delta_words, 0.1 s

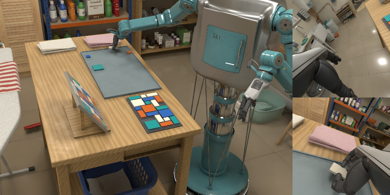R -181 904 1986, -31 95 -1, -5 0 100, 10, tips 18 28 107, 18 64 108, 7 44 68. L 434 776 1140, 1 100 2, 62 -3 78, 96, tips 15 12 123, 21 -106 124, 4 -106 125. Base. Camera 1782, 2 54 84, 100 -3 0

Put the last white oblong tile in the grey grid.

R right 12 up 7 near 40 ccw 3 close 10t500506498i501492497m500500497 L right 0 B500500500
